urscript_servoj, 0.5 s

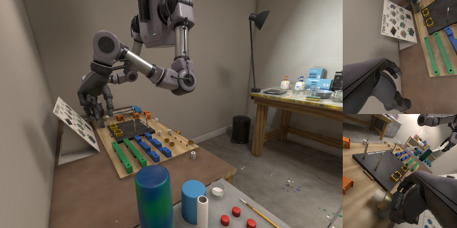R joints 8 21 84 57 -100 -100, 384 -314 115, 0 1 -100, -20 98 1, 56, tips 15 11 125, 24 82 125, 5 82 125, -11 40 66, -27 38 60. L joints 9 20 119 31 -103 -49, 450 342 298, 4 38 -93, -52 80 30, 65, tips 15 -7 125, 24 -86 125, 5 -87 125, -11 -40 66, -27 -37 60. Torso joints 796. Base. Camera 519 912 466, -48 -81 -32, -85 53 -5
servoj([0.1310, 0.3590, 1.4723, 1.0006, -1.7486, -1.7373]) # right
rq_move(106) # right
set_thumb([0.015, 0.011, 0.125]) # right
set_index([0.024, 0.082, 0.125]) # right
set_middle([0.005, 0.082, 0.125]) # right
set_ring([-0.011, 0.040, 0.066]) # right
set_little([-0.027, 0.038, 0.060]) # right
servoj([0.1494, 0.3524, 2.0711, 0.5404, -1.7950, -0.8580]) # left
rq_move(83) # left
set_thumb([0.015, -0.007, 0.125]) # left
set_index([0.024, -0.086, 0.125]) # left
set_middle([0.005, -0.087, 0.125]) # left
set_ring([-0.011, -0.040, 0.066]) # left
set_little([-0.027, -0.037, 0.060]) # left
set_torso([0.796])
set_base([0.000, 0.000, 0.0000])

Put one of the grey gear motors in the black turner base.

servoj([0.1322, 0.3448, 1.4370, 0.9749, -1.7207, -1.7619]) # right
rq_move(164) # right
set_thumb([0.017, 0.037, 0.120]) # right
set_index([0.022, 0.067, 0.123]) # right
set_middle([0.005, 0.068, 0.122]) # right
set_ring([-0.011, 0.040, 0.063]) # right
set_little([-0.027, 0.038, 0.058]) # right
set_thumb([0.015, -0.007, 0.124]) # left
set_index([0.024, -0.086, 0.126]) # left
set_middle([0.005, -0.088, 0.125]) # left
set_ring([-0.011, -0.040, 0.065]) # left
